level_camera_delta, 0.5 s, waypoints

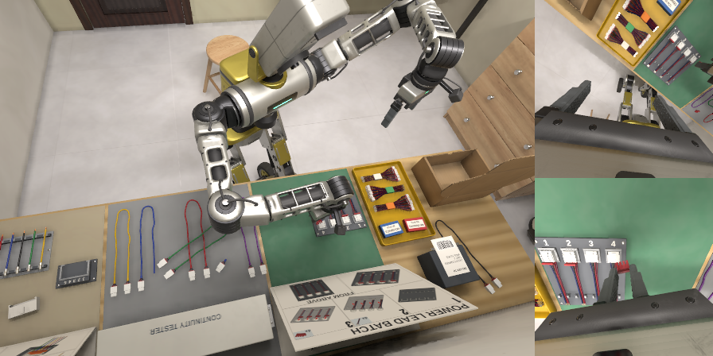R 232 848 315, -1 100 0, -90 -1 -44, 21. L 434 609 554, 0 100 0, -79 0 -61, 110. Base. Camera 914, 7 88 47, 100 -8 0

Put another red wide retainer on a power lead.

R558524533500528499479 L500500500 B500500500
